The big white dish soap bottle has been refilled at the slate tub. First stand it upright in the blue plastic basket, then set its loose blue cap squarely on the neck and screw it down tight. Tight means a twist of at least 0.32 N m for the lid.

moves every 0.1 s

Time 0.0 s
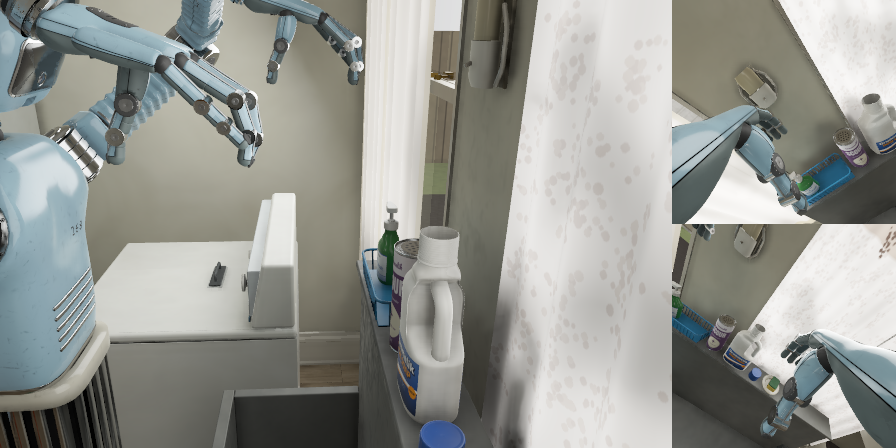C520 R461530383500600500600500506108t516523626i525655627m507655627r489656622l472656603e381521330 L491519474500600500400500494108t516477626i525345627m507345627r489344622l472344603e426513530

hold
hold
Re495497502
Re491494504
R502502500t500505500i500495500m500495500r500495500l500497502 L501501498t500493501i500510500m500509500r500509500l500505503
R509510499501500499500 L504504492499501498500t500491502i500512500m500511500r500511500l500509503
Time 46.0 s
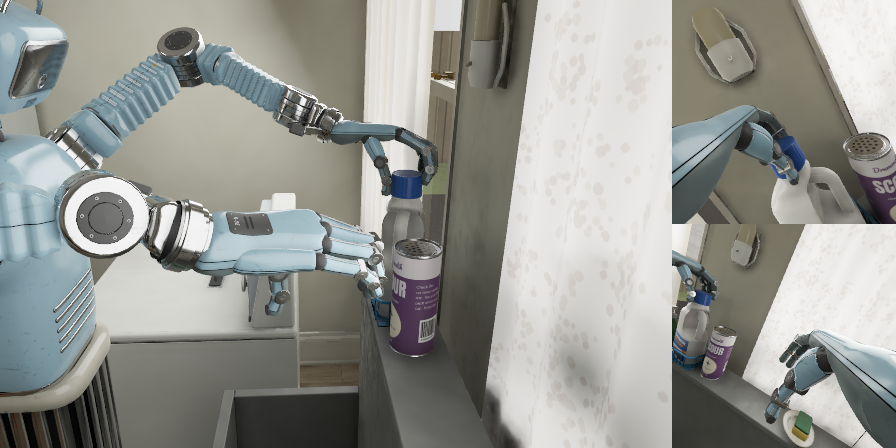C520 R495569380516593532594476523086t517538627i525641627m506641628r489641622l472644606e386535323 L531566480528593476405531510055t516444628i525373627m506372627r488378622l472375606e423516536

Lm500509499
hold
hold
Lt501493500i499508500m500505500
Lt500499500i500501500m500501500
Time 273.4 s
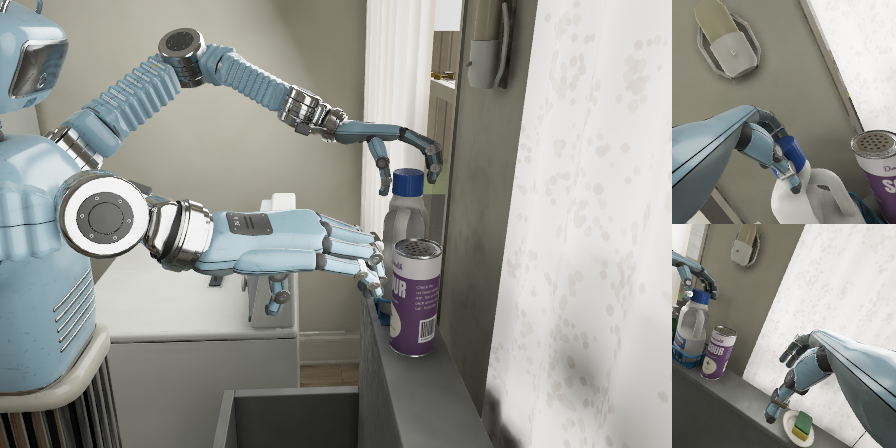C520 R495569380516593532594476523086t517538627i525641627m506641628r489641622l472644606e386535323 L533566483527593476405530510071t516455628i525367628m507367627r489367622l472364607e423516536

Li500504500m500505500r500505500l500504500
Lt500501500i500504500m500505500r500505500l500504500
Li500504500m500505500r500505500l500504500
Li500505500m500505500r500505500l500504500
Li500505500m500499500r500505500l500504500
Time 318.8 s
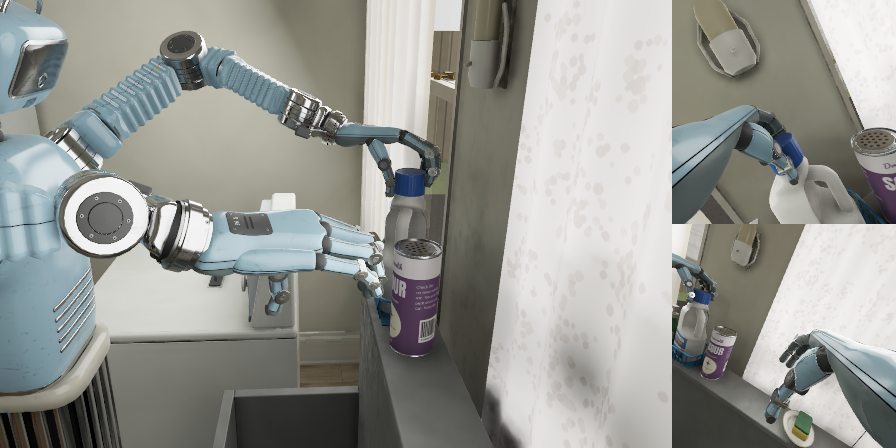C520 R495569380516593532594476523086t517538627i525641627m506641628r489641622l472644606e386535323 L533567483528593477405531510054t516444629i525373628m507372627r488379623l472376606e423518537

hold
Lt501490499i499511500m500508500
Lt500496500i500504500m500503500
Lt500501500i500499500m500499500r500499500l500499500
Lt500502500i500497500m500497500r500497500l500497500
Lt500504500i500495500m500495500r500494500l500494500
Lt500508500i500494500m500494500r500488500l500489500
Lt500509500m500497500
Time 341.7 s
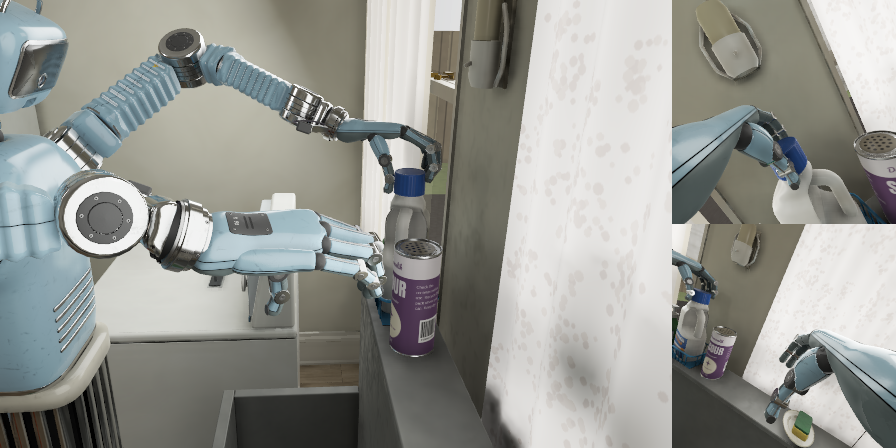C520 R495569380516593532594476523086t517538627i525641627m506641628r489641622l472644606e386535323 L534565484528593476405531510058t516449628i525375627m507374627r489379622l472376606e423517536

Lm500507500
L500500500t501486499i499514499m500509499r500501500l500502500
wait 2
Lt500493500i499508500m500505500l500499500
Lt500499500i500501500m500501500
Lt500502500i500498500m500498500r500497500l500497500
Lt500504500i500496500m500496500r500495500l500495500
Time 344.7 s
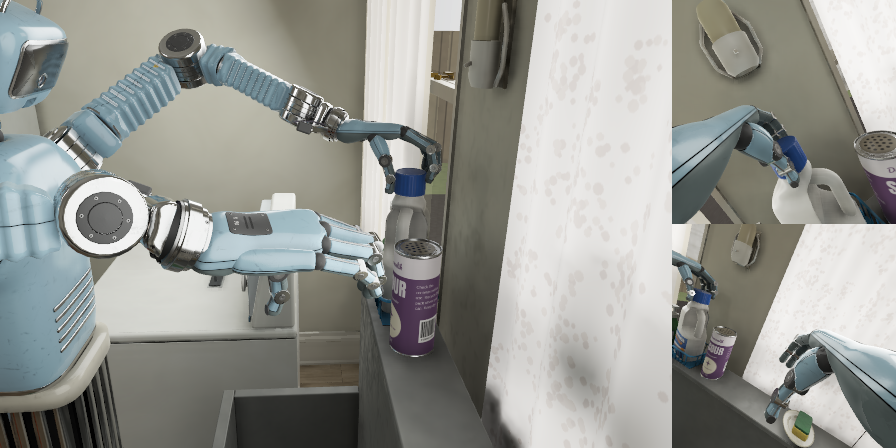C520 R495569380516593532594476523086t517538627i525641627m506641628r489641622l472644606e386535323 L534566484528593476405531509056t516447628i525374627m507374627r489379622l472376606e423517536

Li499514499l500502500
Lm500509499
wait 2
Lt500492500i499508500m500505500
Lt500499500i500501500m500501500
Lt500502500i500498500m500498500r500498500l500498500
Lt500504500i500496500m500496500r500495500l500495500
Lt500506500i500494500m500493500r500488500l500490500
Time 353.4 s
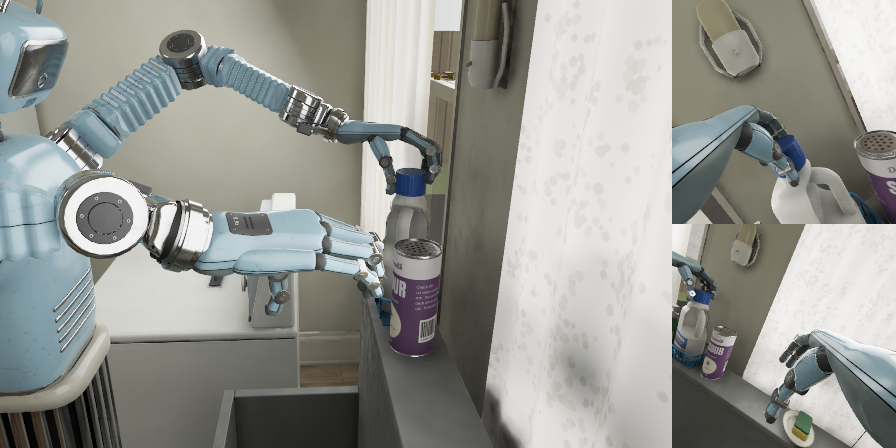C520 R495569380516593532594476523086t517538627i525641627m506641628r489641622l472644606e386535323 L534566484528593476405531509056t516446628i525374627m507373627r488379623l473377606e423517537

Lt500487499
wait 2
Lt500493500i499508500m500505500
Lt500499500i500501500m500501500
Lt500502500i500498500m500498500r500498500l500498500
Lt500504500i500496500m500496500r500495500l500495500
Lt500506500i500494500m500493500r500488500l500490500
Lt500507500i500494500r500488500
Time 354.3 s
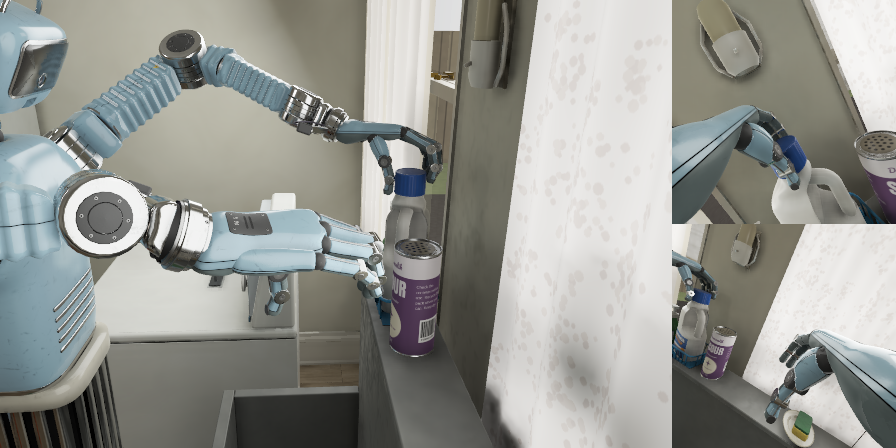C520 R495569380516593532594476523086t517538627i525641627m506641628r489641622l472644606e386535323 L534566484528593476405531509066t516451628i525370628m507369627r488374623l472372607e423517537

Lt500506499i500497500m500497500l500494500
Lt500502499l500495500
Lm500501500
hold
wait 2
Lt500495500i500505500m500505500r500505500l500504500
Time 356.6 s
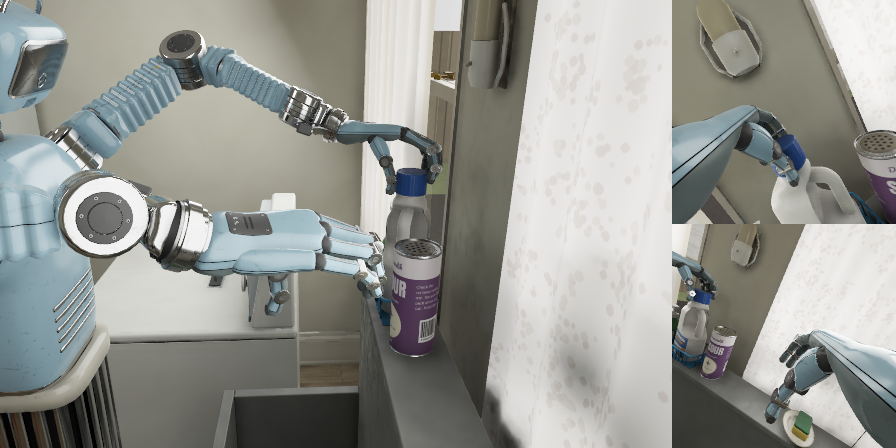C520 R495569380516593532594476523086t517538627i525641627m506641628r489641622l472644606e386535323 L534566484528593476405531508059t516446628i525371628m506371628r489378623l472375606e423517537

L500500500t500504500i500495500m500495500r500494500l500494500
Lt500509500i500494500m500494500r500489500l500489500
Lt500509500i500496500m500497500
Lt500508499i499500500
Lt500503500i500501500m500501500
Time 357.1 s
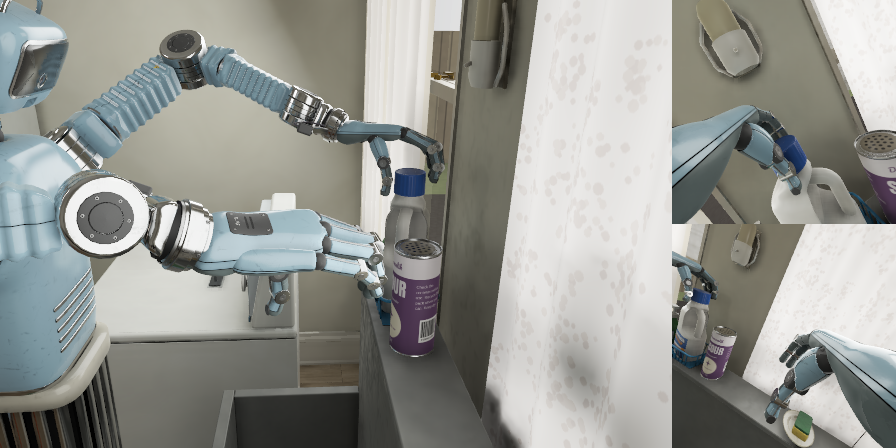C520 R496569380516593532594476523086t517538627i525641627m506641628r489641622l472644606e386535323 L534566484528593476405530509075t516458628i525366628m506366628r489367623l472363606e423517537

Lt500499500
Lt500498500
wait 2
Lt500496500i500504500m500504500r500504500l500505500
Lt500495500r500505500
Lt500495500i500505500m500505500l500505500
Lt500501500i500505500m501505500r500505500l500505500
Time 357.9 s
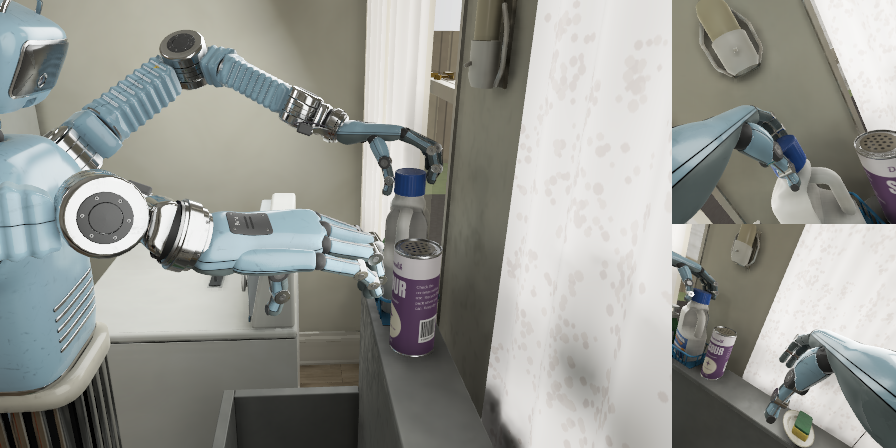C520 R495569380516593532594476523086t517538627i525641627m506641628r489641622l472644606e386535323 L534566484528593476405530509065t516452628i525370628m506371628r489371623l472369606e424517537

Lt500502500i500505500m501505500r500505500l500505500
Li500505500m500505500r500505500l500505500
Li499500500m500500499r500504500l500504500
Lt500493501i499502500m500501500
Lt500486501i499507500m500503500
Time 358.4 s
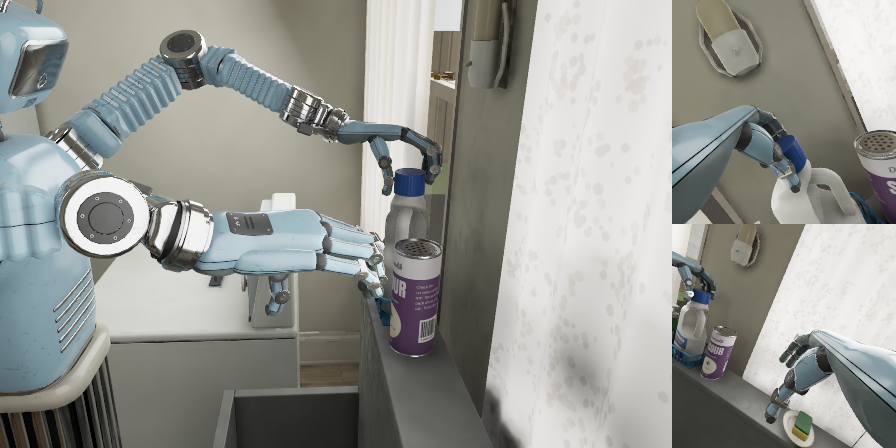C520 R496569380516593532594476523086t517538627i525641627m506641628r489641622l472644606e386535323 L534566484528593476405530509062t516453628i525374628m507374627r489378623l472376606e424517537

Lt500482500i500511499m500506499
Li500511499
Lt501486499i499513499m500508499r500502500l500501500
hold
Lm500509499
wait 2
Lt500493500i499507500m500505500
Lt500499500i500501500m500501500
Lt500502500i500498500m500498500r500498500l500498500
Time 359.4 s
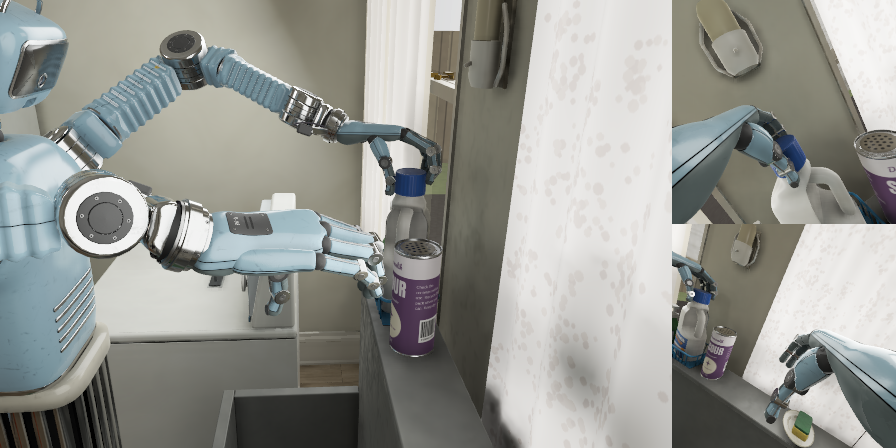C520 R495569380516593532594476523086t517538627i525641627m506641628r489641622l472644606e386535323 L534566484528593476405531509058t516448629i525374628m507374628r489380623l472377606e424517537

Lt500504500i500496500m500496500r500495500l500495500
L499500500t500506500i500493500m500493500r500489500l500490500
Lt500507500i500493500r500488500l501493500
Lt500506499i500497500l501494500
Lt500502499l500495500
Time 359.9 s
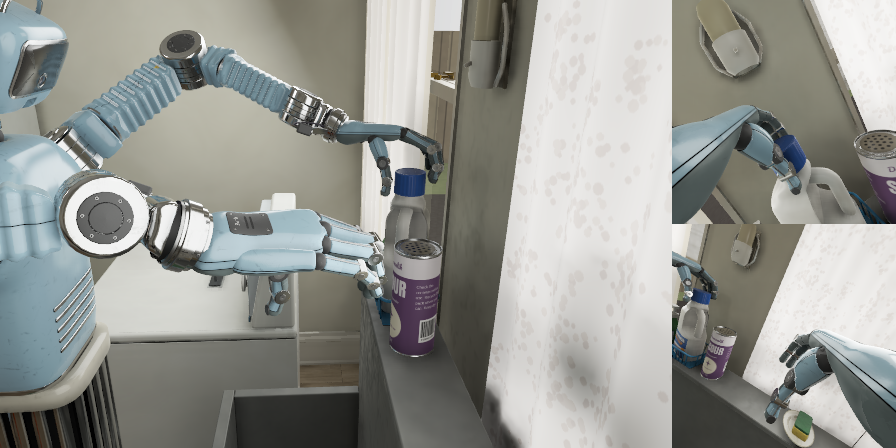C520 R496569380516593532594476523086t517538627i525641627m506641628r489641622l472644606e386535323 L534566484528593476405530509074t516457628i525367628m507366628r489366623l473365606e423517537

L500500500
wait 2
Lt500496500i500504500m500504500r500504500l500505500
Lt500495500m500505500r500505500
Lt500495500i500504500l500505500
Lt501500500i500505500m500505500r500505500l500505500
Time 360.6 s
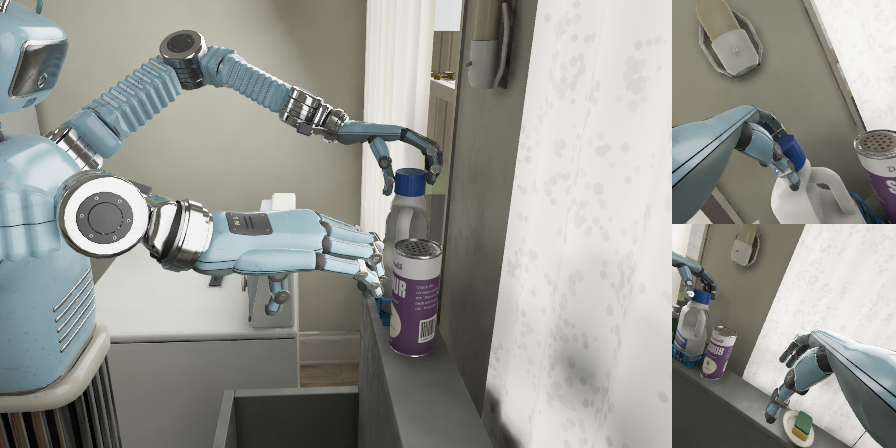C520 R495569380516593532594476523086t517538627i525641627m506641628r489641622l472644606e386535323 L534567484528593476405530509064t516451628i525371628m507371628r489371623l472369606e424517537

Lt500501500m500505500r500505500l500505500
Li500505500m500505500r500505500l500505500
Lt500497500i500501500m500500499r500504500
Lt500490501i499504500m500501500l500502500
Lt500484500i499508499m500504499
Lt501483500i499511500m500506500r500501500
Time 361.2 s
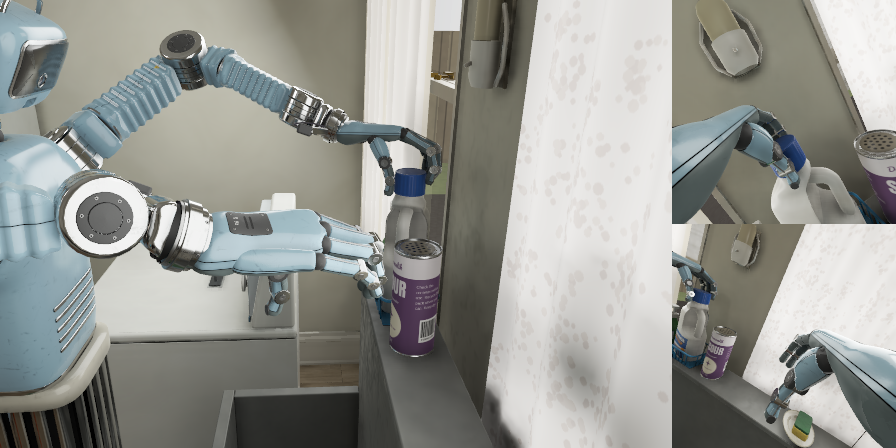C520 R495569380516593532594476523086t517538627i525641627m507641628r489641622l472644606e386535323 L534567484528593476405530509057t516448628i525374628m507374627r489377623l472375606e424517537

Lt501485499i499513499m500508499r500502500l500502500
Lt501486499m500509499
L500500501i499514499r500502500
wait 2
Lt500489499i499511499m500507499
Lt500496500i500504500m500503500
L499500500t500501500i500499500m500499500r500499500l500499500
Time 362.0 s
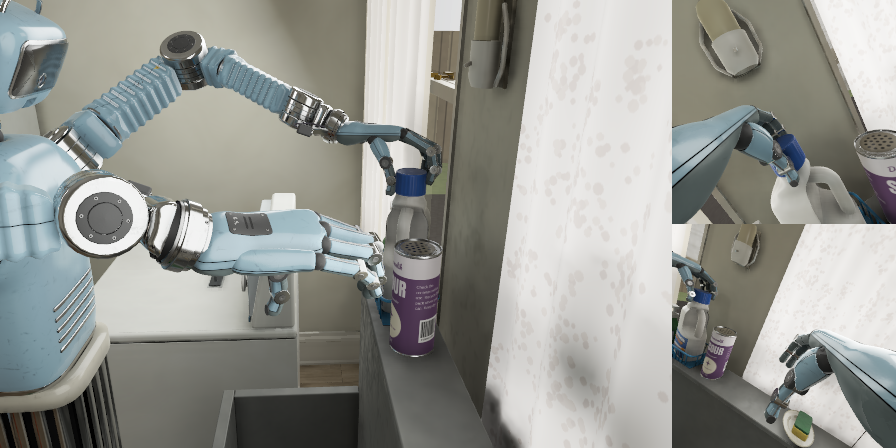C520 R495569380516593532594476523086t517538627i525641627m506641628r489641622l472644606e386535323 L534567484528593476405531509056t516446628i525374627m507373627r489380623l472377606e424518537

Lt500503500i500497500m500497500r500496500l500497500
Lt500504500i500495500m500495500r500494500l500494500
Lt500507500i500494500m500494500r500488500l500488500
Lt500507500m500496500r500490500
Li500498500
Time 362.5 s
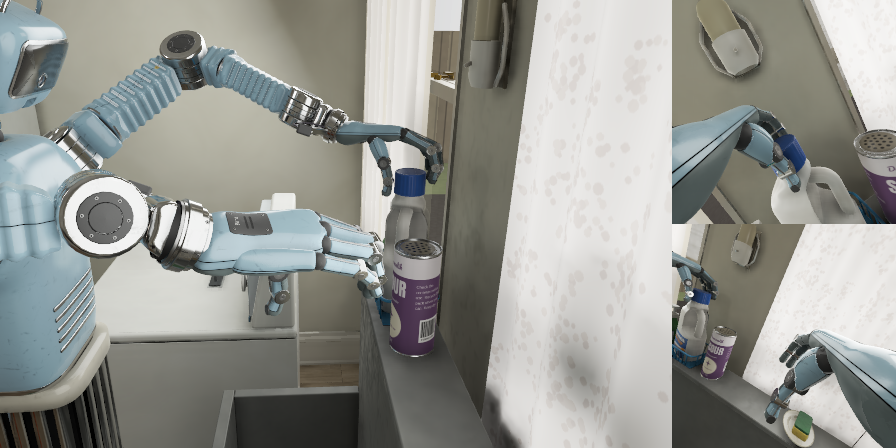C520 R495569380516593532594476523086t517538627i525641627m506641628r489641622l472644606e386535323 L534567484528593476405530508071t516454628i525367628m507367627r489368623l472365606e423518537

L500500500t500501500
hold
hold
Lt500497500i500505500m500505500r500505500l501505500
hold
Li500505500m500505500l500505500
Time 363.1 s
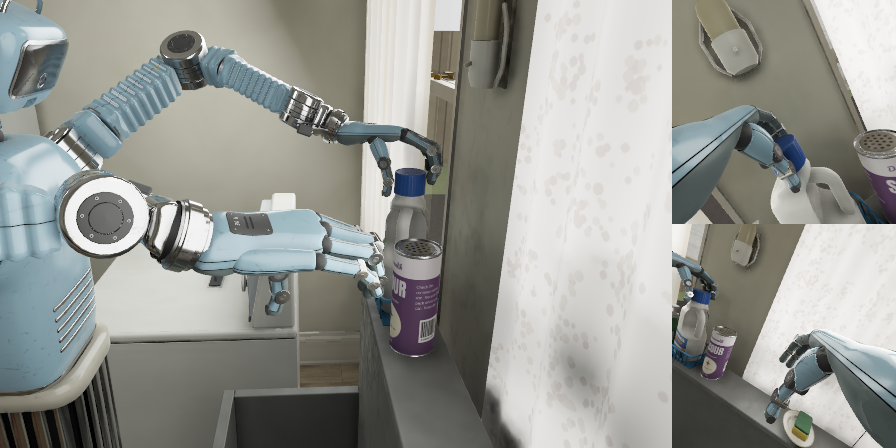C520 R495569380516593532594476523086t517538627i525641627m506641628r489641622l472644606e386535323 L534567484528593476405530509066t516453628i525371628m507371627r489371623l473368606e424518537

Lt500497500i500505500m500505500r500505500l500505500
Li500505500m500505500r500505500l500505500
Lt500497500i500505500m500505500r500505500l500505500
Lt500500499i499501500m500501500r500504500
Lt500493500i499505500m500502500l500502500
Lt500486500i499509499m500504499
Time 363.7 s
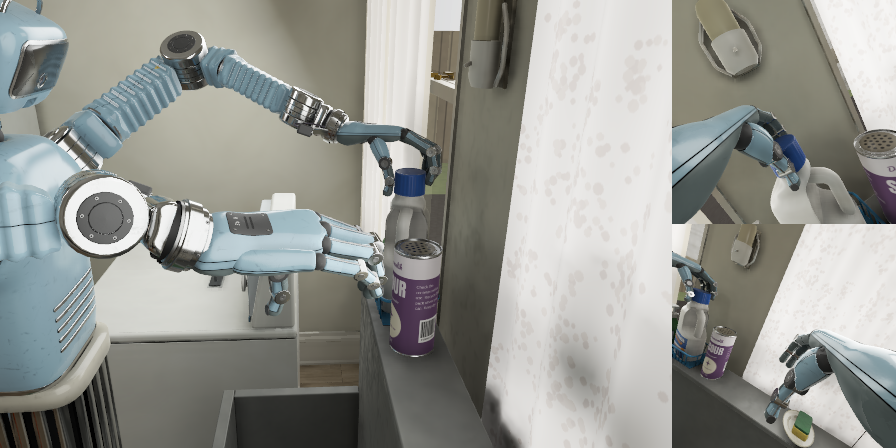C520 R495569380516593532594476523086t517538627i525641627m506641628r489641622l472644606e386535323 L534567484528593476405530509059t516450628i525375628m507374628r489378623l472375606e424518537

Lt501484500i499511499m500506499
Lt501484500i499513499m500508499r500502500l500502500
Li499514499m500509499r500503500l500503500
hold
L500500501500499500500m500510499
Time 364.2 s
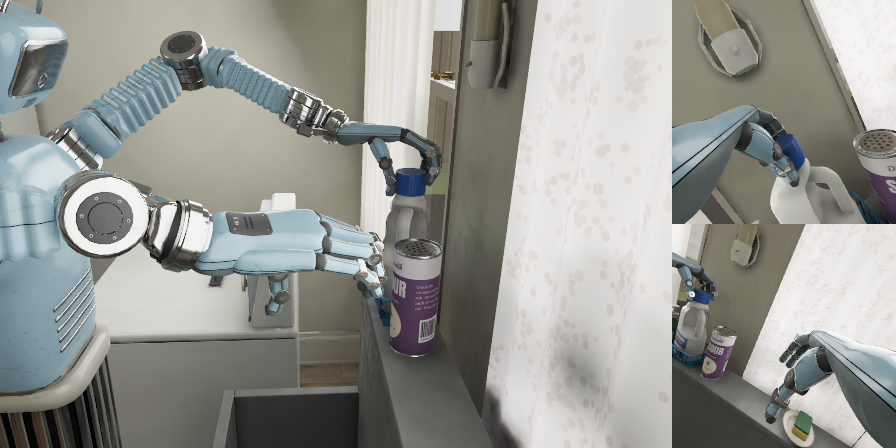C520 R495569380516593532594476523086t517538627i525641627m506641628r489641622l472644606e386535323 L534567484528593476405531508055t516446629i525375627m507374627r489381623l472378606e424518537

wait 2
Lt500490499i499511499m500508499
Lt500496500i500504500m500503500
Lt500501500i500499500m500499500r500499500l500499500
Lt500502500i500497500m500497500r500497500l500497500
L499500500t500504500i500495500m500495500r500494500l500494500
Lt500507500i500493500m500493500r500486500l500489500
Lt500508499i499494500m500495500
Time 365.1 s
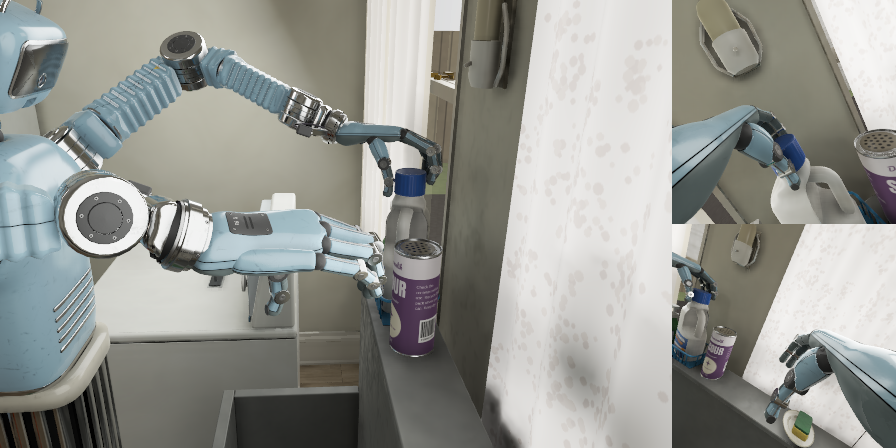C520 R495569380516593532594476523086t517538627i525641627m506641628r489641622l472644606e386535323 L534567484528593477405531508066t516452629i525369628m507369628r489374623l472372607e424518537

L500500500t500504499i499497500l500494500
Ll500496500
Lt500499500i500501500
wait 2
Lt500496500i500505500m500505500r500505500l500505500
hold
Lt500496500i500505500m500505500l500504500
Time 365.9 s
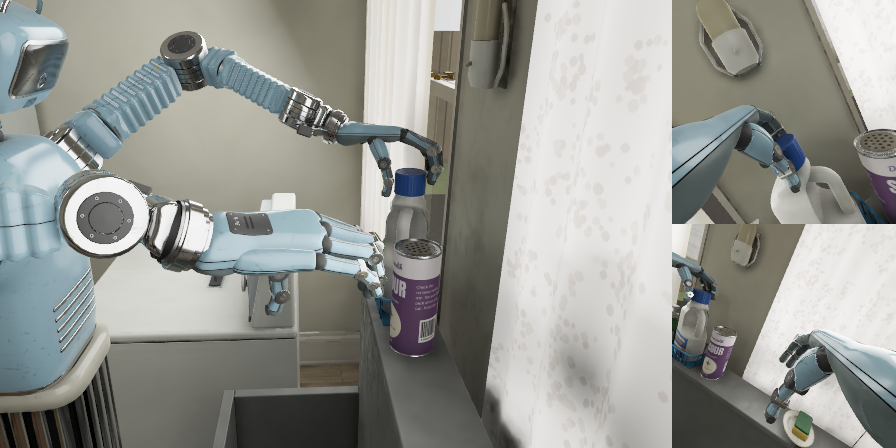C520 R495569380516593532594476523086t517538627i525641627m507641628r489641622l472644606e386535323 L534567484528593477405531508066t516453628i525371627m507370628r489370623l472368607e424518537

Lt500495500i500505500m500505500r500505500l500504500
Lt500495500i500505500m500505500r500505500l500504500
Lt500501500i500499500m500505500r500505500l500504500
Lt500496500i500503500m500501499r500504500l500504500
Lt500489500i500508500m500503499
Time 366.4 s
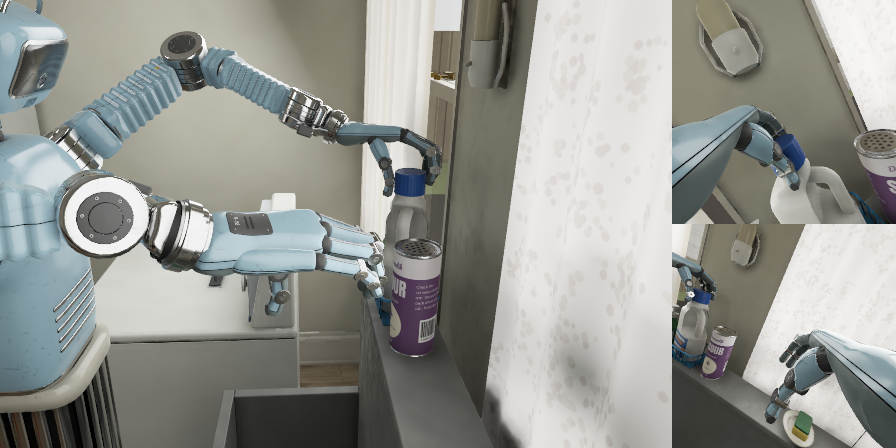C520 R495569380516593532594476523086t517538627i525641627m506641628r489641622l472644606e386535323 L534567484528593477405531508060t516450628i525373627m507373627r489377623l472374606e424518537

Lt501482500i499512500m500505499
hold
Lt501484499i499514499m500509499r500502500l500502500
L500499500500501500500
hold
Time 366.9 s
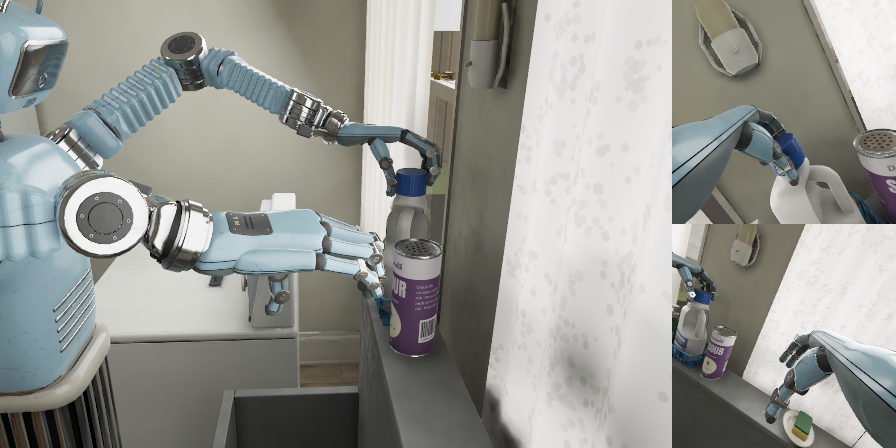C520 R495569380516593532594476523086t517538627i525641627m506641628r489641622l472644606e386535323 L534567484528593476405531509055t516445628i525374628m507373627r489379623l472377606e424518537

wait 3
Lt500493500i499508500m500505500
Lt500499500i500501500m500501500
Lt500502500i500498500m500498500r500498500l500498500
Lt500503500i500496500m500496500r500495500l500495500
Lt500507500i500494500m500493500r500488500l500490500
Lt500508500i500494500r500489500l501492500
Lt500508499i500497500m500498500l501494500
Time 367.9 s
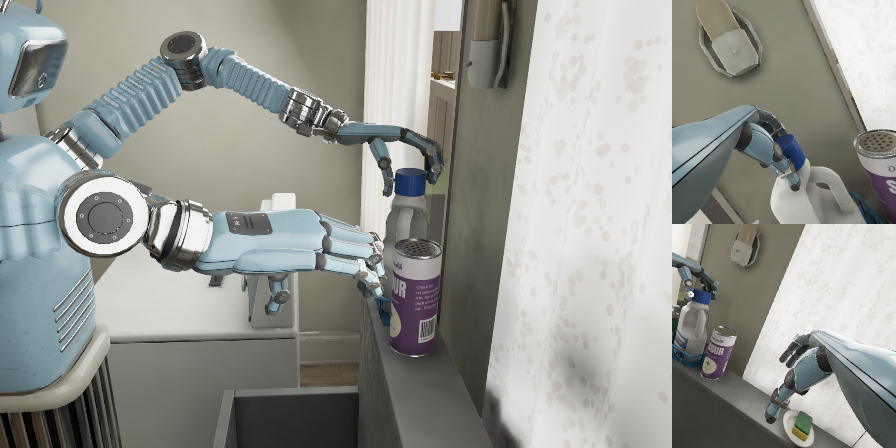C520 R495569380516593532594476523086t517538627i525641627m506641628r489641622l472644606e386535323 L534567484528593476405531509070t516453628i525367628m507366627r489369623l472368607e424518537

Lt500503500l500495500
Li500501500
Lt500499500
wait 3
Lt500496500i500504500m500505500r500505500l500504500
hold
Lt500496500i500505500m500505500l500504499
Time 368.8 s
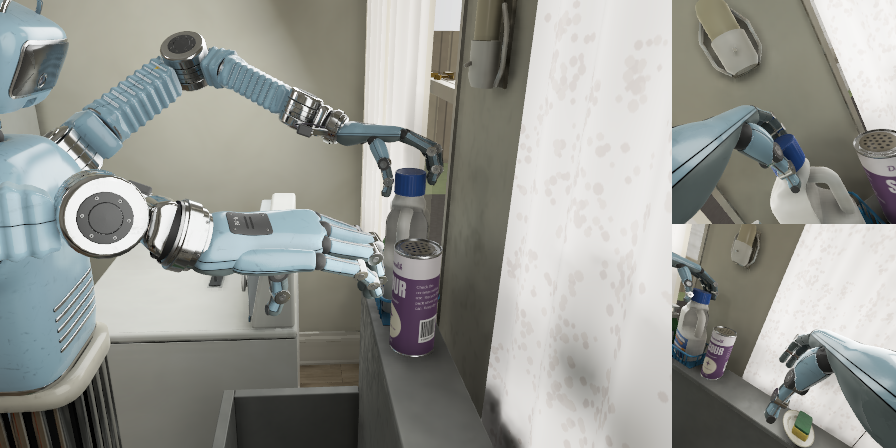C520 R495569380516593532594476523086t517538627i525641627m506641628r489641622l472644606e386535323 L534567484528593476405531509067t516453628i525370628m507370627r489370623l472366607e424518537

Lt500496500i500505500m500505500r500505500l500504499
Lt500496500i500505500m500505500l500505500
Lt500501500i500505500m500505500r500505500l500505500
Lt500498500i499501500m500501500l500505500
Lt500491501i499505500m500502500
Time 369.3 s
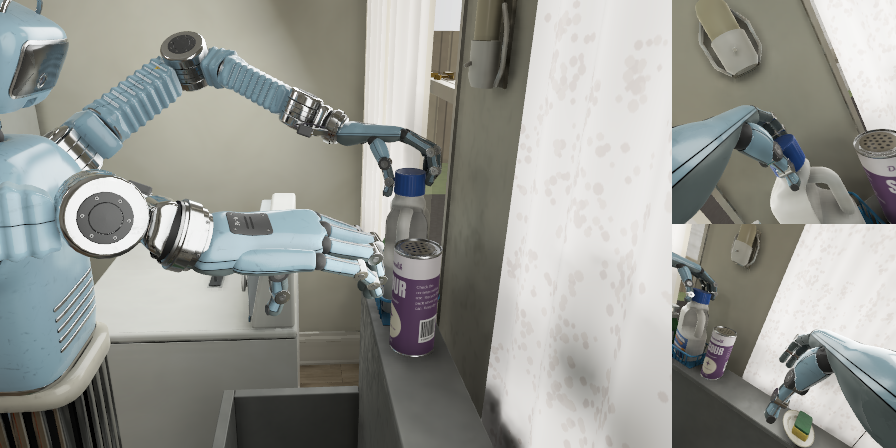C520 R496569380516593532594476523086t517538627i525641627m506641628r489641622l472644606e386535323 L534567484528593476405531509061t516452628i525375628m507374628r489377623l472373606e424518537

Lt500484500i499509500m500504499r500501500
Lt501483499i499511499m500506499
L500500501t501485499i499512499m500508499r500502500l500501500
L500500501i499513499l500502500
hold
hold
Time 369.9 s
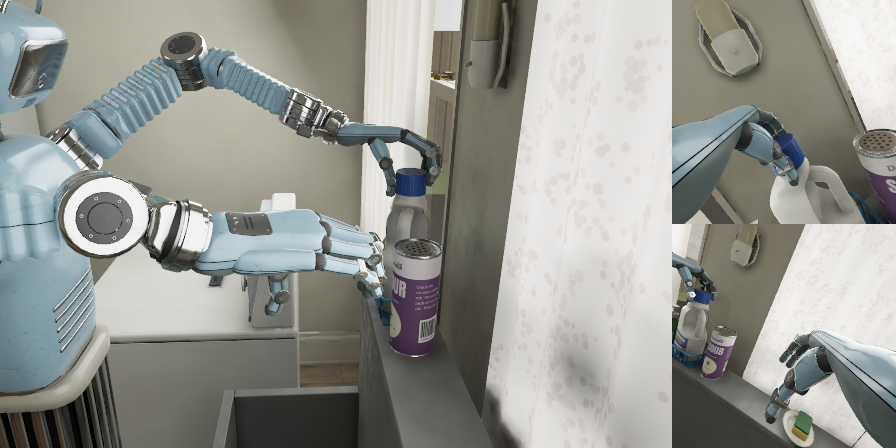C520 R495569380516593532594476523086t517538627i525641627m506641628r489641622l472644606e386535323 L534567484528593476405531509056t516446628i525374628m507373628r489379623l472377606e424518537

Lt500493500i499508500m500505500
Lt500499500i500501500m500501500l500499500
Lt500502500i500498500m500498500r500498500l500497500
Lt500504500i500496500m500496500r500495500l500495500
Lt500507500i500494500m500493500r500488500l500490500
Lt500508500i500494500r500489500l501493500
Lt500507499i500497500m500498500l501495500
Lt500503499l500496500
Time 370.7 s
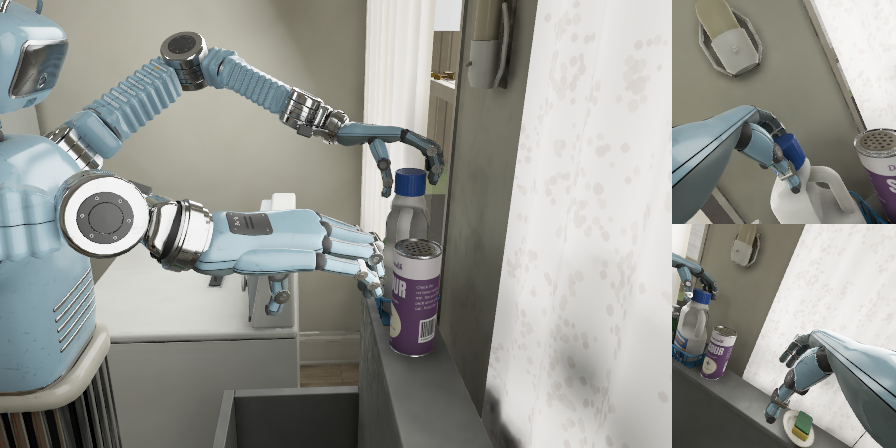C520 R496569380516593532594476523086t517538627i525641627m506641628r489641622l472644606e386535323 L534567484528593476405531509073t516455628i525366628m507366628r489367623l473367606e424518537

Lt500500499
hold
Lt500499500
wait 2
Lt500495500i500505500m500505500r500504500l500505500
hold
Lt500495500i500505500m500505500r500504500l500505500
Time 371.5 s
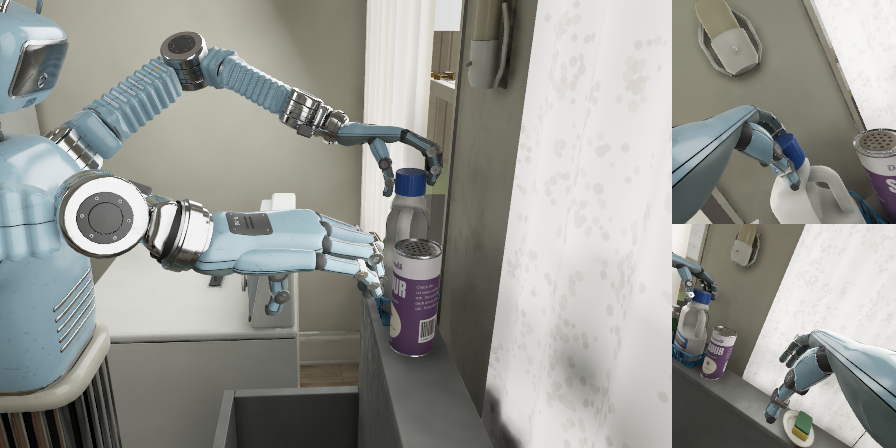C520 R495569380516593532594476523086t517538627i525641627m506641628r489641622l472644606e386535323 L534567484528593476405531509063t516451628i525371628m507371628r489370623l472368606e424518537

Lt500501500i500505500m500505500r500505500l500505500
Li500505500m500505500l500505500
Lt500497500i500501500m500500499r500506500l500504500
Lt500489500i499503500m500501499
L499500500t500482500i499507500m500503500
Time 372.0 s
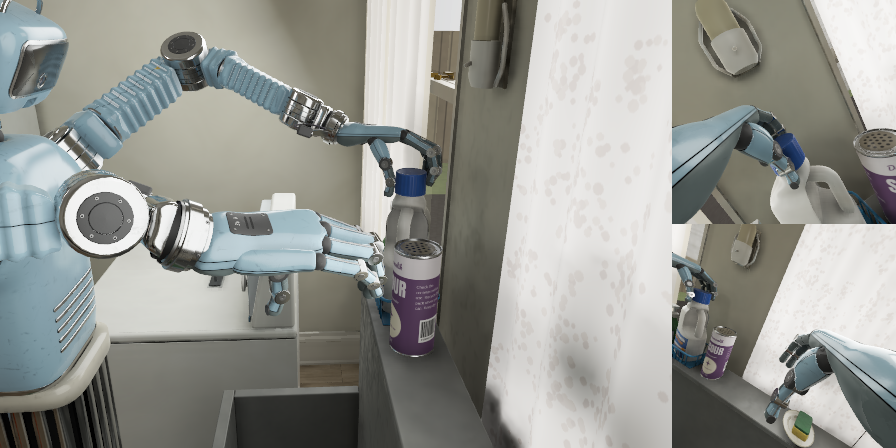C520 R495569380516593532594476523086t517538627i525641627m506641628r489641622l472644606e386535323 L534567484528593476405531509059t516448628i525373628m507372627r489377623l472374606e424518537

Lt501482500i499511500m500506500
Lt501484499i499513499m500508499r500501500l500502500
L500500500i499514499m499509499
Lr500501500
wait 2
Lt500493500i499508500m500505500
Lt500499500i500501500m500501500
Lt500502500i500498500m500498500r500498500l500498500
Lt500504500i500496500m500496500r500495500l500495500
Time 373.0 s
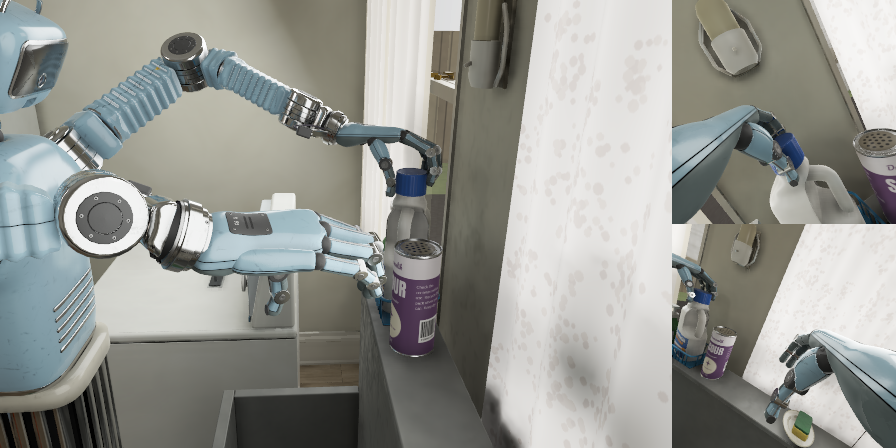C520 R495569380516593532594476523086t517538627i525641627m506641628r489641622l472644606e386535323 L534567484528593476405531509058t516446628i525371628m506371627r489378623l472375606e424518537

Lt500508500i500494500m500493500r500489500l500491500
Lt500509500i500494500r500490500l501493500
Lt500509499i500498500m500499500l501495500
Lt500504499l500496500
Lt500500499
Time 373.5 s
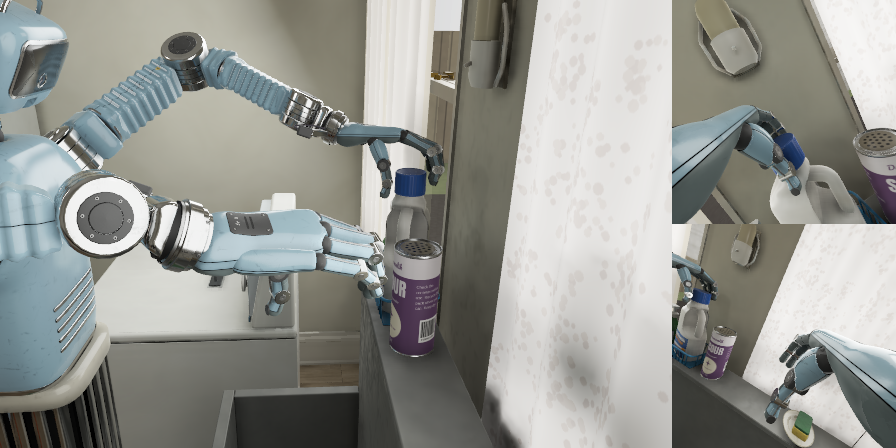C520 R495569380516593532594476523086t517538627i525641627m506641628r489641622l472644606e386535323 L534567484528593476405531509073t516456628i525366628m506366627r489366623l472364606e424518537

Lt500498500
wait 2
Lt500495500i500504500m500505500r500504500l500505500
hold
Lt500495500i500505500m500505500r500504500l500505500
Lt500501500i500505500m500505500r500505500l500505500
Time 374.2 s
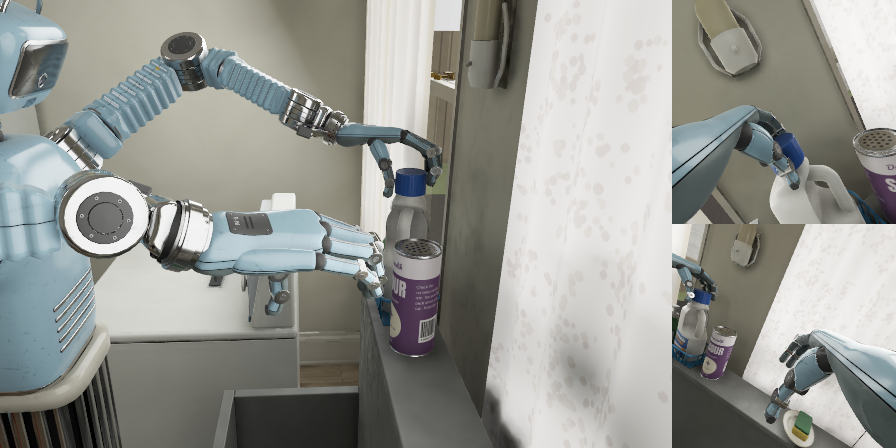C520 R495569380516593532594476523086t517538627i525641627m506641628r489641622l472644606e386535323 L534567484528593476405531509062t516450628i525371628m506372627r489370623l472369606e424518537

Lt500501500i500505500m500505500l500505500
Li500505500m501500500r500505500l500505500
Lt500494501i500502500m501500500r500504500
Lt500487500i499505500m500503499
Lt501481499i499510499m500506499
Lt501484499
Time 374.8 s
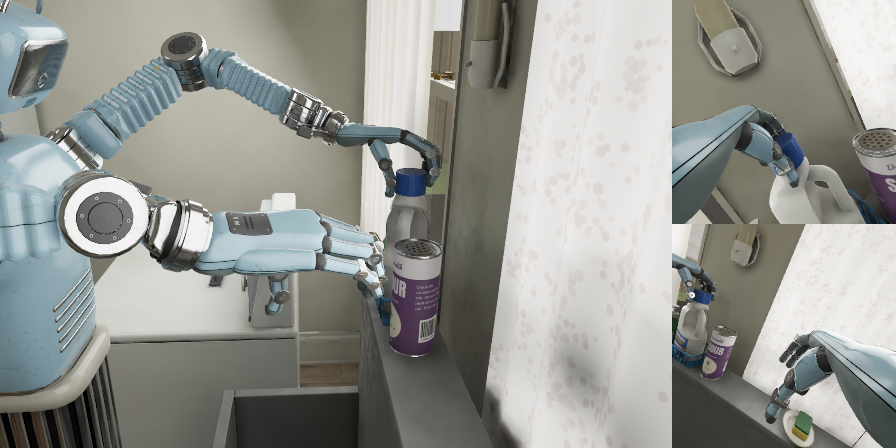C520 R495569380516593532594476523086t517538627i525641627m506641628r489641622l472644606e386535323 L534568484528593476405531509056t516446628i525373627m507373627r489377623l472375606e424518537

Lt501485499i499513499m500509499r500502500l500502500
Lm500510499
Li499514499
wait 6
L499498501t500493500i499508500m500505500
Lt500499500i500501500m500501500
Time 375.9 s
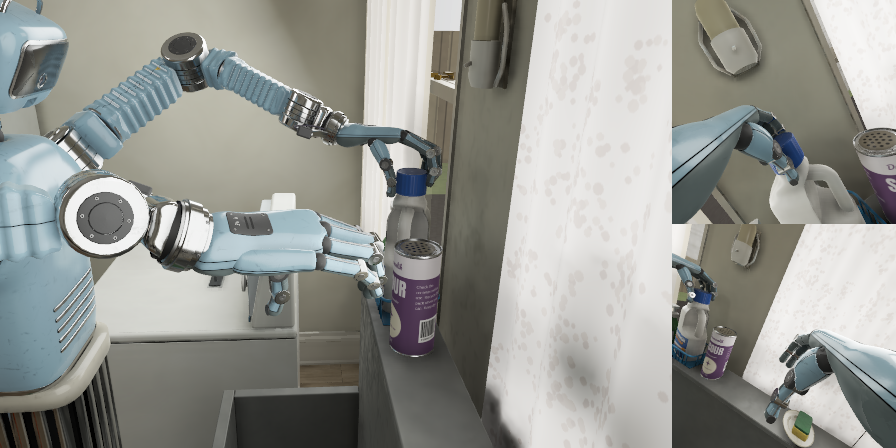C520 R496569380516593532594476523086t517538627i525641627m506641628r489641622l472644606e386535323 L534568484528593476405531509056t516445628i525373627m507372627r489379623l472377606e424518537

Lt500502500i500498500m500498500r500498500l500498500
Lt500503500i500496500m500496500r500495500l500495500
Lt500508500i500493500m500493500r500488500l500490500
Lt500509500i500493500l501492500
L500501500t500509499i500498500m500499500l501494500
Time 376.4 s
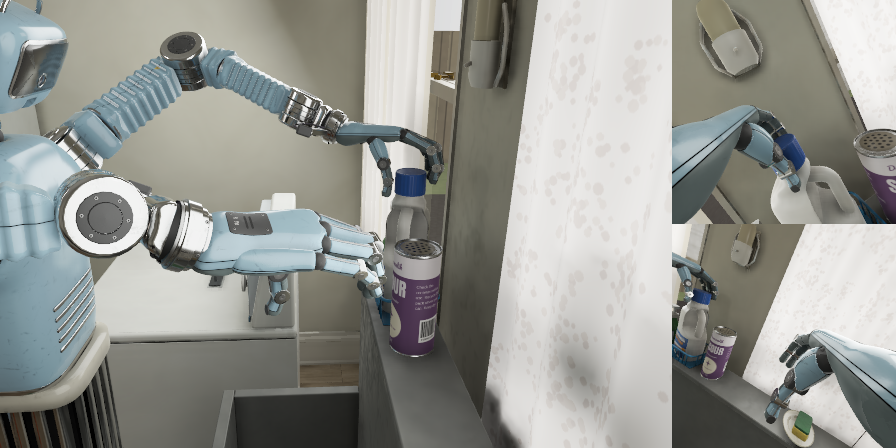C520 R495569380516593532594476523086t517538627i525641627m506641628r489641622l472644606e386535323 L534567484528593476405531509073t516454628i525365628m507365627r489367623l472367606e424518537

Lt500503499l500496500
hold
Lt500498500
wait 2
L500500500500499500500
Lt500495500i500505500m500505500r500504500l500505500
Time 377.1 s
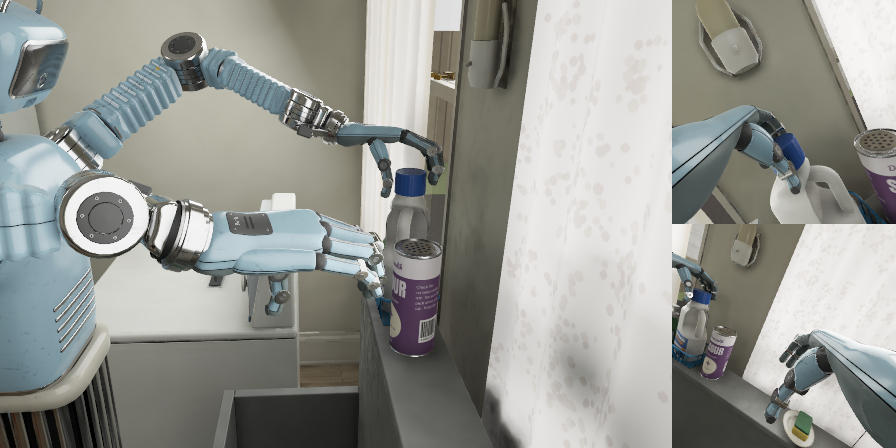C520 R495569380516593532594476523086t517538627i525641627m506641628r489641622l472644606e386535323 L534567484528593476405531508072t516455628i525367628m507367627r489367623l472364606e424518537

hold
Lt500495500i500505500m500505500r500504500l500505500
Lt500499500i500505500m500505500r500505500l500505500
Lt500501500i500505500m500505500l500505500
Lt500499500i499500500m500500499r500506500l500505500
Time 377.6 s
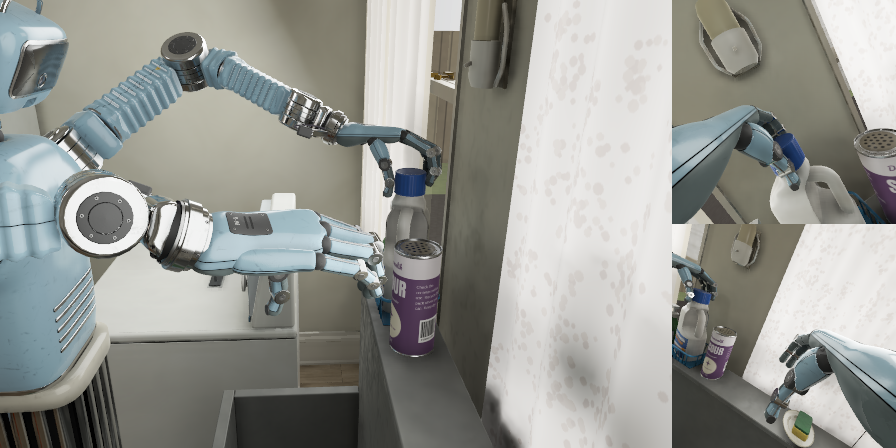C520 R495569380516593532594476523086t517538627i525641627m506641628r489641622l472644606e386535323 L534567484528593476405531508061t516452628i525374627m507374628r489374623l472373606e424518537

Lt500493500i499502500m500500499
Lt500486500i499506500m500503500l500501500
Lt501482500i499511500m500506500
Li499512500m500507500
Lt501485499i499514499m500509499r500502500l500502500
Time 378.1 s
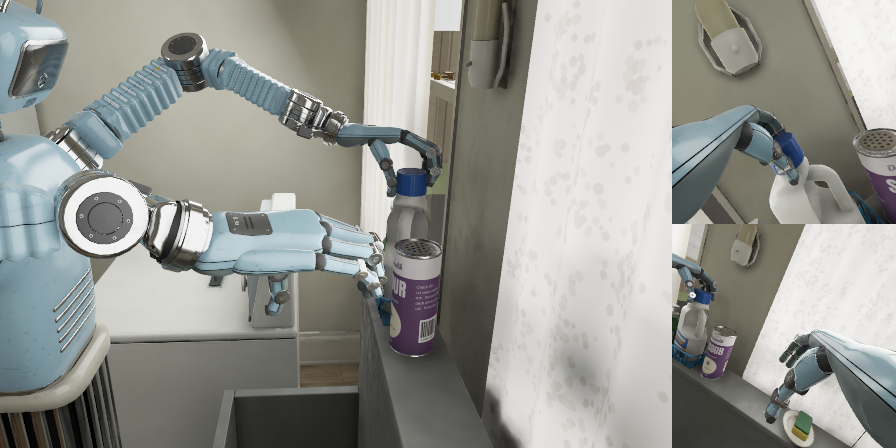C520 R495569380516593532594476523086t517538627i525641627m506641628r489641622l472644606e386535323 L534568484528593477405531508055t516444629i525373628m507372627r489377623l472375606e424519537

Lm500510499
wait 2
Lt500493500i500508500m500505500
Lt500499500i500501500m500501500
Lt500502500i500498500m500498500r500498500l500498500
Lt500503500i500496500m500496500r500495500l500495500
Lt500507500i500494500m500494500r500488500l500490500
Lt500509500i500494500m500494500r500489500l501492500
Lt500509499i500498500m500498500l501494500
